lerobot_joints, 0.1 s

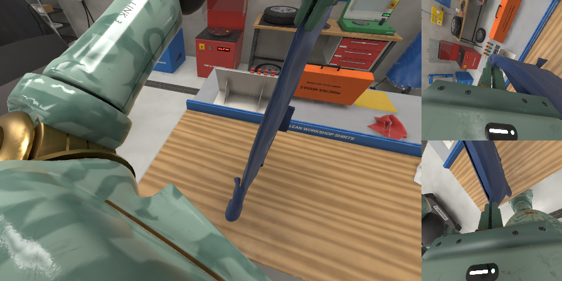R joints 134 -4 -82 75 -94 108 51, 327 131 1560, 22 23 -95, 3 -97 -23, 3. L joints 117 20 -106 56 -131 75 -39, 713 236 1520, 79 22 -57, -46 -40 -79, 4. Torso joints 575. Base. Head 43 49. Camera 73 54 1610, 48 45 -75, 68 -73 0
{"right_j1.pos": 134.5, "right_j2.pos": -4.0, "right_j3.pos": -82.3, "right_j4.pos": 74.9, "right_j5.pos": -94.4, "right_j6.pos": 108.0, "right_j7.pos": 51.3, "right_grip.pos": 3, "left_j1.pos": 117.2, "left_j2.pos": 20.5, "left_j3.pos": -106.2, "left_j4.pos": 55.9, "left_j5.pos": -130.6, "left_j6.pos": 74.9, "left_j7.pos": -39.5, "left_grip.pos": 4, "t1.pos": 574.6, "forward.pos": 0.0, "left.pos": 0.0, "turn_left.pos": 0.0, "pan.pos": 43.0, "tilt.pos": 48.7}

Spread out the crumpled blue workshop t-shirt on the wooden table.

{"right_j1.pos": 134.5, "right_j2.pos": -3.6, "right_j3.pos": -82.1, "right_j4.pos": 75.3, "right_j5.pos": -94.3, "right_j6.pos": 108.0, "right_j7.pos": 51.4, "right_grip.pos": 0, "left_j1.pos": 117.3, "left_j2.pos": 20.4, "left_j3.pos": -106.3, "left_j4.pos": 56.1, "left_j5.pos": -130.9, "left_j6.pos": 74.9, "left_j7.pos": -39.1, "left_grip.pos": 2, "t1.pos": 574.6, "forward.pos": -6.7, "left.pos": 13.2, "turn_left.pos": 0.0, "pan.pos": 42.9, "tilt.pos": 48.7}
